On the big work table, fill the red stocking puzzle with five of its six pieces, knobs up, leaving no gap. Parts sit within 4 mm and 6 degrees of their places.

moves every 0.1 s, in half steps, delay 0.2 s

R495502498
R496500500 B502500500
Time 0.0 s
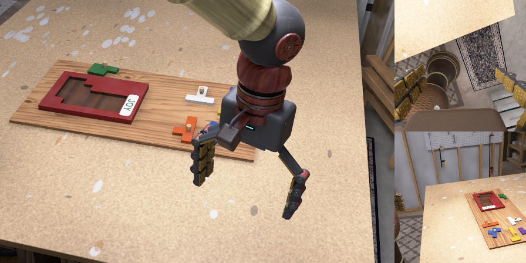C537 R526641393500600500586500449132e441513354

B507501500
B513502500
B520502500
B526503500
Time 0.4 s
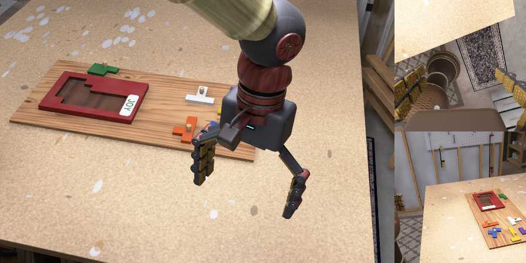C537 R526640394499600500586501449132e442514355

B531504500
B535504500
B538504500
B540505500
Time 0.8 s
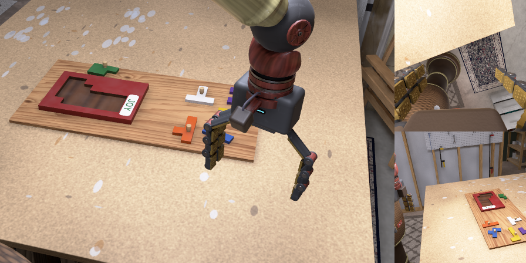C537 R531641405499600500586501449132e447514365

B540505500
B539504500
B537504500
B534504500
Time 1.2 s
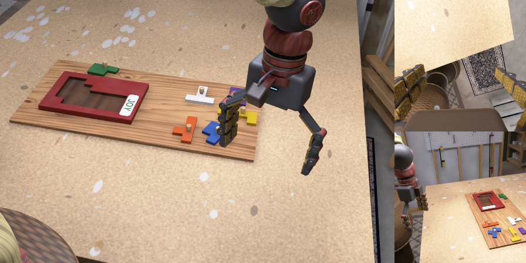C537 R538641420499600500586500449132e453514379

B529504500
B523503500
B516502500
B510501500
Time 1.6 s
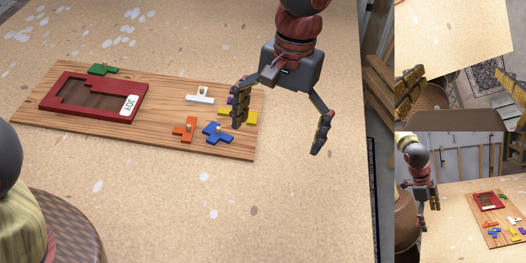C537 R543641432499600500586500449132e458513392

hold
hold
hold
R497500521500504500460
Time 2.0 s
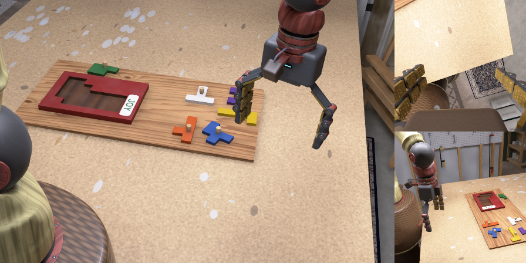C537 R545641435499600500586500449132e460513396

R497502550500506500460
R497514579500510500460
R496528595500514500500
R494538600502514499460
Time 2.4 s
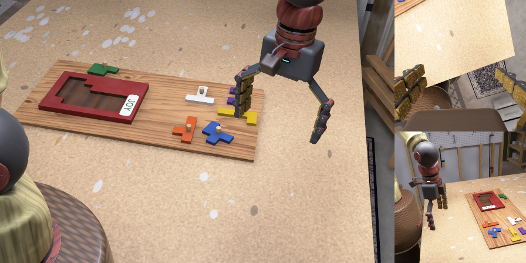C537 R545641441499600500584500446131e461514399

R494540600502514499460
R496542599502514499460
R496542599502514499460
R494544600502514499460
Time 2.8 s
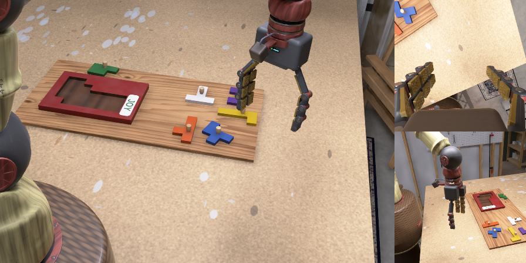C537 R545648462499600499578500438100e468519409

R494546600502514499460
R495550602502516499460
R497550601504516498460
R496550599504514498460
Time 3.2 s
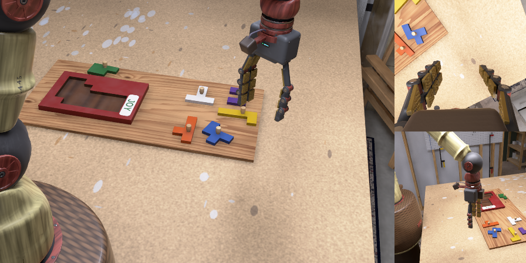C537 R544658483499600499571500430074e475527423

R496550599502514499465
R494552600502514499500
R495554602502514499500
R497556601504514498500
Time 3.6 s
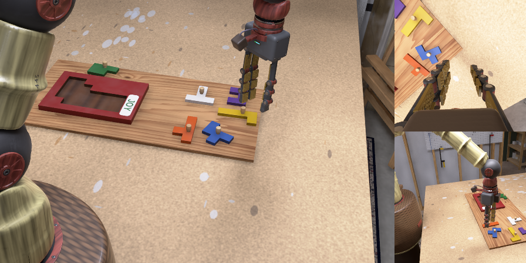C537 R544668504499600499563500423038e480538437

R498556600504516498500
R496558599502516499500
R495558597502514499500
R496558590502514499500
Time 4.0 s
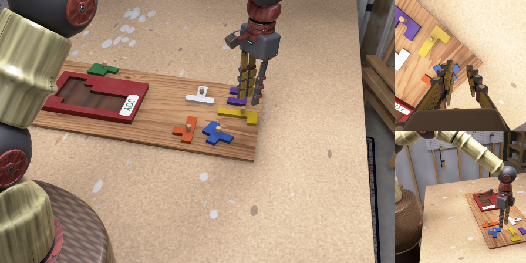C537 R544680525499600499555500416026e484553452

R496554581504512498500
R498550561504510498500
R496542539
R497524517501504497500
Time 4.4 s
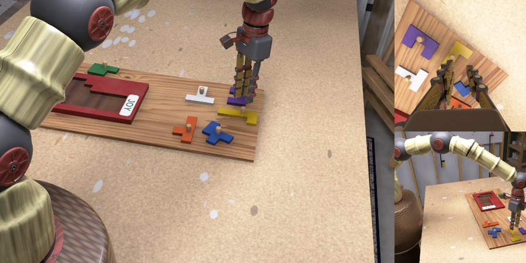C537 R544691544499600499547500412026e486572465

R497508504
R497498499502500499500
hold
hold
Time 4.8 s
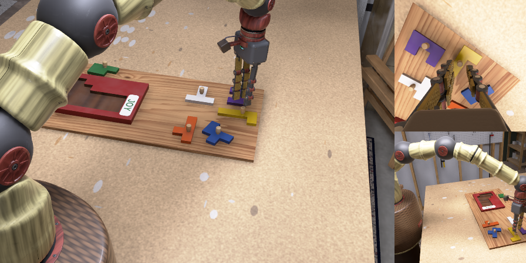C537 R544696548500600499545499411026e487579468

R500516500
R503528501
R502536499
R500530500
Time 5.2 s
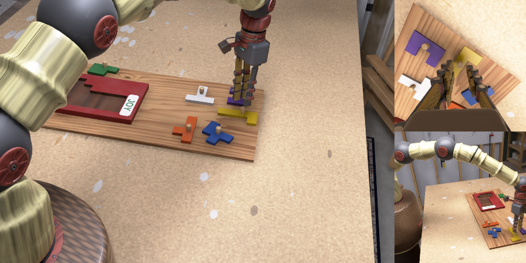C537 R544698548500600500545500411026e487580469

R495528498
R495526498
R495514498
R496506497
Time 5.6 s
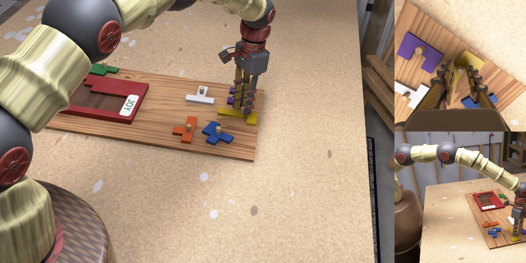C537 R545704548499600500545500411026e488585470

hold
hold
R495500498500500500474
hold
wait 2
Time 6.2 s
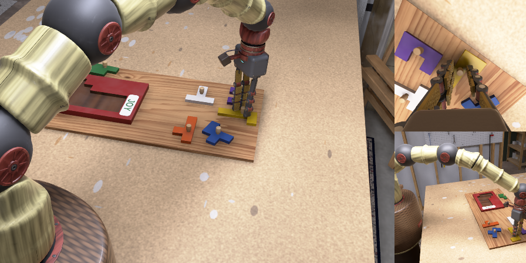C537 R545706548499600500545500411026e488587470

hold
hold
hold
hold
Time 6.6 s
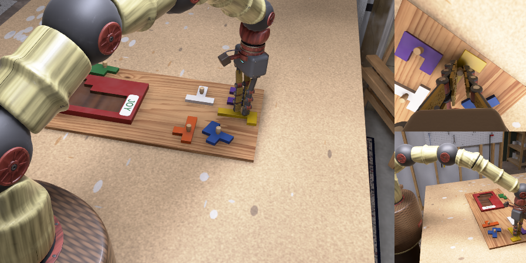C537 R545706548499600500545500411012e488587470

R496494497
R496468497
R493442499501498497500
R477434502501484497500
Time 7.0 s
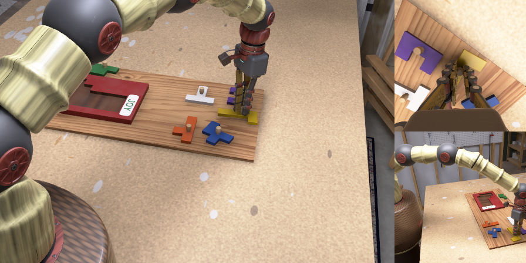C537 R545705548499600500545500411011e488587470

R454452502500468500500
R432476505498448501500
R417492510498434501500
R410500511498428501500
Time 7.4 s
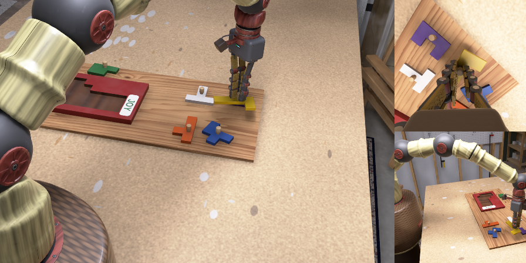C537 R539694549500600501558500419011e485576468

R408502510500428500500
R409500509500428500500
R409500509500426500500
R409500509500426500500
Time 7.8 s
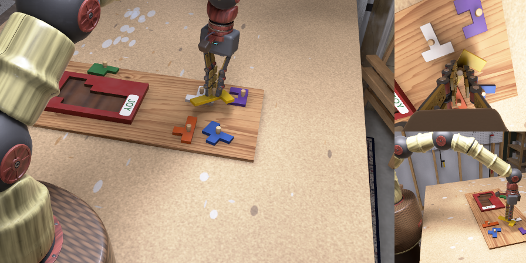C537 R522693551500600500591500458011e476570470

R408502510500426500500
R408500510500428500500
R409500509498428501500
R409498509498428501500
